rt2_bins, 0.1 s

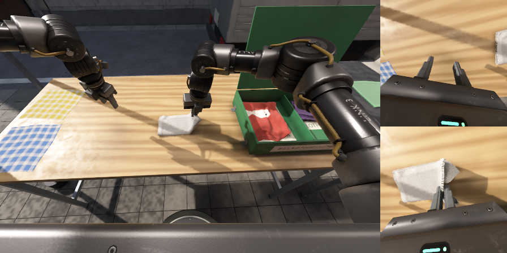R 581 -20 888, 17 9 -98, 12 -99 -7, 6. L 586 352 951, 20 9 -97, -37 -91 -16, 49. Base. Head 0 52. Camera 125 0 1375, 61 0 -79, 0 -100 0

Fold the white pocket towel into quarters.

0 128 135 129 128 125 129 245 128 128 128 128 128 128 142 128 128 128 128 128
